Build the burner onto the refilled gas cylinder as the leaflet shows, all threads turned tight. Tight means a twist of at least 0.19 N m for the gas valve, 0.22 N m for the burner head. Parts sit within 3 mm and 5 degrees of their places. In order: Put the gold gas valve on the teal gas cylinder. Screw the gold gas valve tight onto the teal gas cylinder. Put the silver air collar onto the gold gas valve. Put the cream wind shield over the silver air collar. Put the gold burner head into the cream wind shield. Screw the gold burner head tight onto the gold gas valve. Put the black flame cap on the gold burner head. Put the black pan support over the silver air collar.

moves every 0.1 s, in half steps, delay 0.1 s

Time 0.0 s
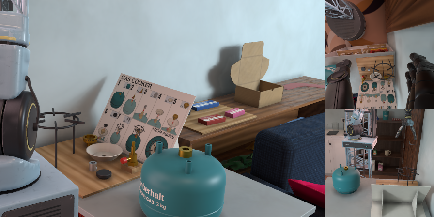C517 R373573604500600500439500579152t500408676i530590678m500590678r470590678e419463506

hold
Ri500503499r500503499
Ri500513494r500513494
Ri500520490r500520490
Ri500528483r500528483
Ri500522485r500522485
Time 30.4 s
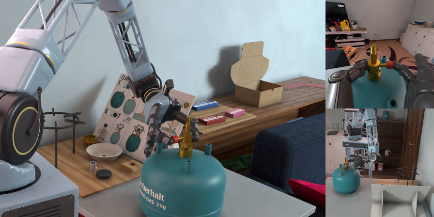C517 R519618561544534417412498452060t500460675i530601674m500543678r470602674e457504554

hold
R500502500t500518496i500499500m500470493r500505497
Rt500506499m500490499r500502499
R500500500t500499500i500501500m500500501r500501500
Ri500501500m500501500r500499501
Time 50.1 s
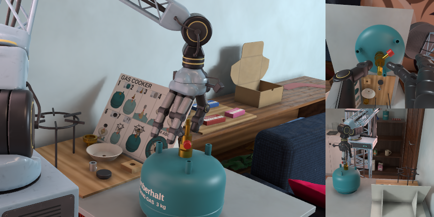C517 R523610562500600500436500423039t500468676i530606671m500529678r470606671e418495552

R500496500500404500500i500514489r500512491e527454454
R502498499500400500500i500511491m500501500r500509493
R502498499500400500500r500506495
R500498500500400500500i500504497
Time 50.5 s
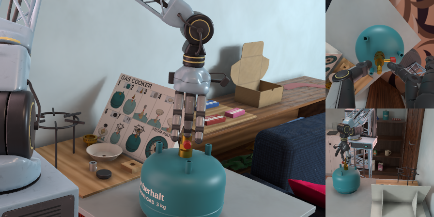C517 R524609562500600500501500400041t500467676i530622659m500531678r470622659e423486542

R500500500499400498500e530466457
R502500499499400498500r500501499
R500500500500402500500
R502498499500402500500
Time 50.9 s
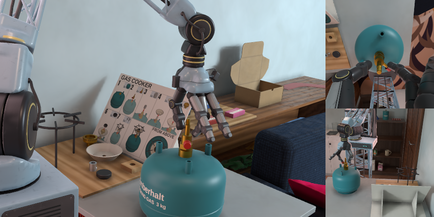C517 R524609562500600500567500426042t500467676i530625657m500531678r470624657e430478533

R502498499500400500500e531478462
R500500500500400500500
R498500501498402501500
R500500500500402500500
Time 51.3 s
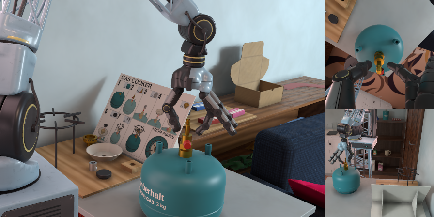C517 R524609562500600500599500489042t500467676i530625657m500531678r470624657e437473524

R500498500500400500500
R500500500500400500500e524488470
R500498500500402500500
R498500501500404500500
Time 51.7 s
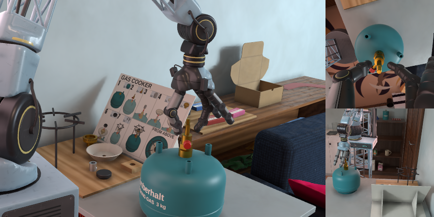C517 R524609562500600500582500557042t500467676i530625657m500531678r470624657e444470517

R500498500500404500500
R499500498500406500500
R500500500500406500500e518494480
R499500498500406500500
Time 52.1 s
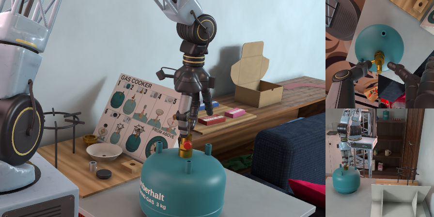C517 R523609562500600500526500596042t500467676i530625657m500531678r470624657e449468511

R500500500499404498500
R500500500500404500500
R499500498498404501500
R499500498500406500500
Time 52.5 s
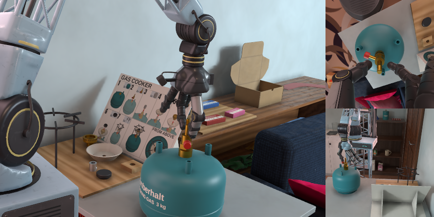C517 R523609562500600500458500591042t500467676i530625657m500531678r470624657e453467507

R499500498500406500500
R499498498500406500500e514498486
R500500500500404500500
R500502500500404500500
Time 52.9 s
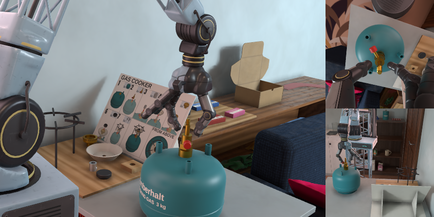C517 R523609562500600500410500543042t500467676i530625657m500531678r470624657e456466503

R500512497500408500500
R500524497500412500500
R500530500500426500500
R500526500500442500500
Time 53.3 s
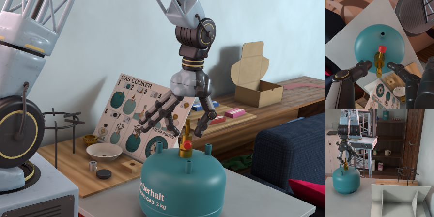C517 R523612562500600500402500479042t500467676i530625657m500531678r470624657e461466500

R499518498500460500500
R499512498500474500500e505504506
R500508500500488500500
R500504500500496500500
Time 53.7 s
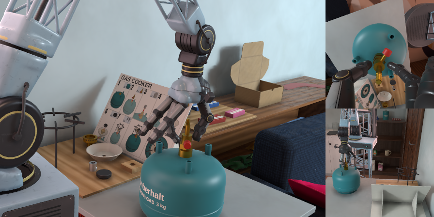C517 R523616562500600500411500454042t500467676i530625657m500531678r470624657e465467501

R502500499
hold
Rt500501500m500499500
Rt500505500m500496500
hold
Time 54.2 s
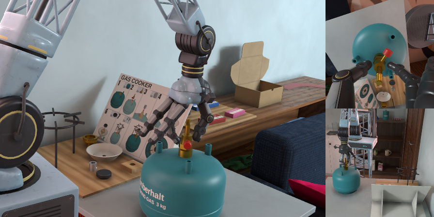C517 R523616562500600500412500453042t500467676i530625657m500531678r470624657e465468501

Rt500505500m500496500
Rt500505500m500496500
Rt500505500m500496500
Rt500502500m500496500
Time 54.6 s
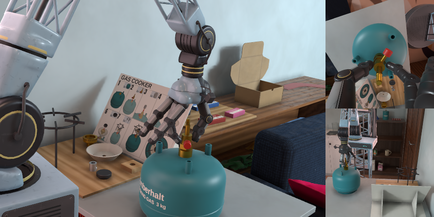C517 R523616562500600500412500453032t500472676i530625657m500527678r470624657e465468501

Rt500499500m500496500
Rm500496500
Rt500505498m500495498r500499501
Rt500512497i500496503m500488496r500494505
Rt500517494i500492507m500481492r500493506
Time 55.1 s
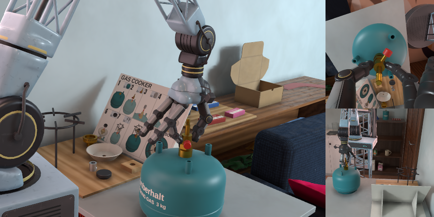C517 R523616562500600500412500453026t500473676i530625657m500522678r470624658e465468501

R500500500500502500500i500492506m500480493r500492506
R499500498500520500500t500515495i500492506m500480492r500492506
R499498498500544500500i500492506r500492506
R498498501500570500500i500492505r500492505
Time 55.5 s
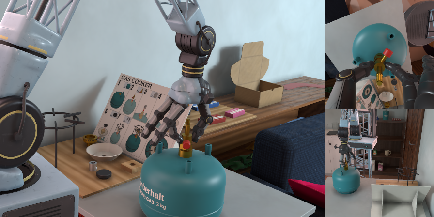C517 R523616562500600500409500458024t500475675i530615664m500522677r470615664e464468501

R498498501500588500500i500492505r500492505
R500498500500596500500i500492505r500492505
R500498500502596499500i500492505r500492505
R500498500502596499500i500492505r500492505e473502524
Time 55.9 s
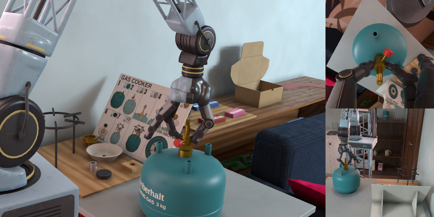C517 R523616562500600500403500523024t500475676i530605671m500522677r470605671e461468504

R501498502500596500500
R501498502500596500500
R501498502500596500500
R503498500500596500500
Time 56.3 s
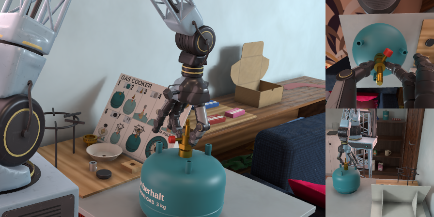C517 R523617562500600500440500580024t500475676i530599675m500522677r470598675e457468509

R503498500500596500500e473508527
R503498500500596500500
R503498500500596500500
R504498499500598500500
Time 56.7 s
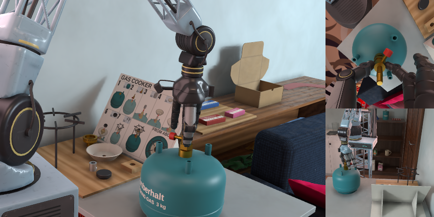C517 R523617562499600500506500600024t500475676i530598675m500522677r470598676e452470514

R504498499499600498500
R504498499499600498500e470512533
R504498499502600499500
R505498496502602499500
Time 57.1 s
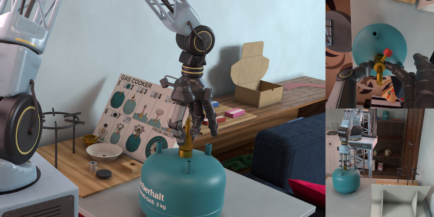C517 R523617562500600500570500571024t500475676i530598675m500522677r470598676e446472520

R505498496500602500500e469518538
R505498496500600500500
R505498496500600500500
R505498496500600500500e466524541
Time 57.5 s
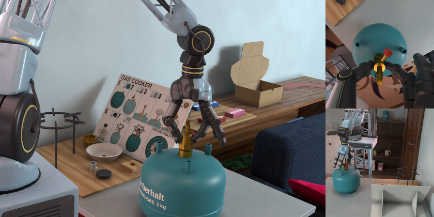C517 R523617562500600500600500506024t500475676i530598675m500522677r470598676e440475527

R505498496500600500500
R502498496500600500500
R502498496500602500500e464532545
R502498496499602498500
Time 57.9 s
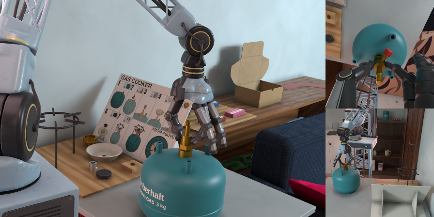C517 R524617562499600500579501439024t500474676i530598675m500522677r470598676e434480535

R502498496499600498500
R502498496500600500500e466540546
R500498497500600500500
R500498497500600500500
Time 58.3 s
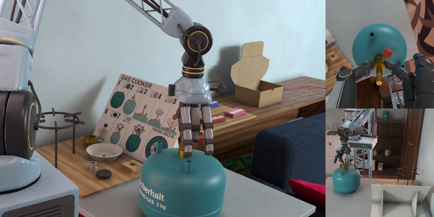C517 R524617562500600500518500402024t500475676i530598675m500522677r470598676e426488545

R500498497500598500500e470548543
R500498497500596500500
R500498500500596500500
R500498500500594500500e476550540
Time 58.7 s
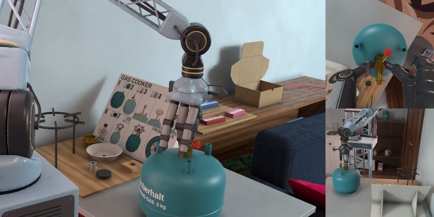C517 R523617562500600500449500414024t500475676i530598675m500522677r470598676e420497554

R500498500500580500500
R500498500500562500500
R502496499500536500500
hold
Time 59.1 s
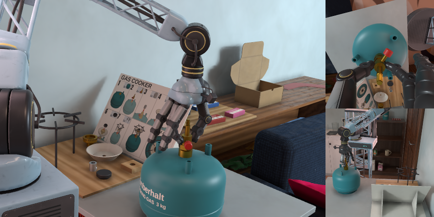C517 R524617562500600500413500452024t500475676i530598675m500522678r470598676e416506560

hold
R500496500t500511496i500501499m500483494
Rt500504499i500500499m500493498
R500494500t500499500i500500501m500501500
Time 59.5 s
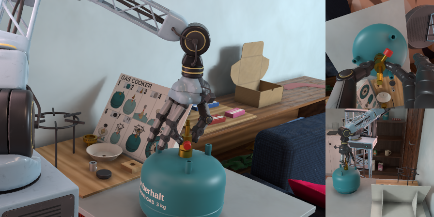C517 R523617562500600499412500453024t500475676i530598675m500523678r470598676e415507561

R500492500i500500501
R500486500502494499500t500499500i500499501
R499480498500486500500t500499500i500501499m500500499e497488490
R499476498500472500500t500497500i500502498m500502500e500480484
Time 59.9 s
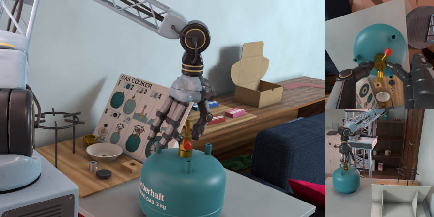C517 R524615562501600500413500451028t500474676i530596677m500525678r470598676e415506560

R500476500500458500500t500493500i500507496m500506500r500508496e504472479
R500480500500438500500i500524485r500515491e510460468
R500484497498422501500i500521487r500514491e517452460
R502490499500410500500m500502500r500511492e521450457
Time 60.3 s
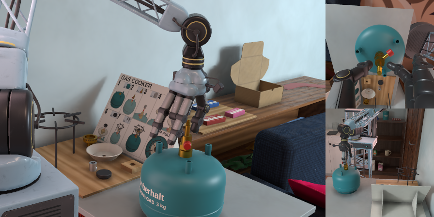C517 R523610562500600500436500423039t500468676i530606672m500530678r470608670e416500556

R500496500500406500500i500512490r500511491
R500500500500404500500i500510492r500511491
R500498500500402500500r500509493
R502498499500402500500i500505496e530456455
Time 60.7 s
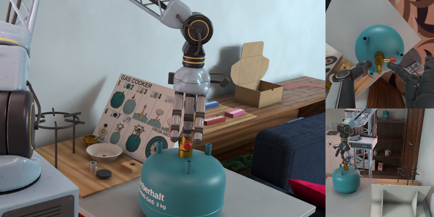C517 R523610562500600500499500400041t500467676i530621660m500531678r470621660e421490546

R500498500500402500500
R501500502500402500500
R501500502500400500500
R502498499499400498500e530470457
